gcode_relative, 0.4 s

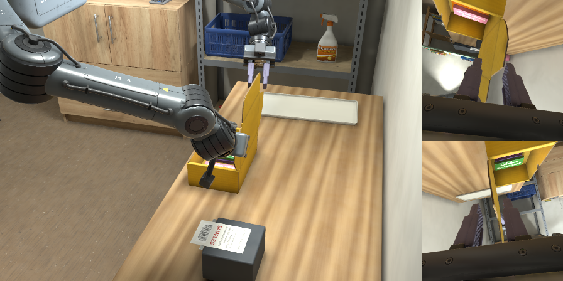R 571 -140 193, -1 82 -57, -100 1 3, 33. L 550 218 192, 13 -85 -51, 98 18 -4, 33. Base. Camera 809 -1057 784, -26 81 -52, 96 29 -2

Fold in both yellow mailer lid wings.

T2 G91 G1 X21.0 Y-3.5 Z1.8 A3.2 B0.4 C-9.9 S33.0
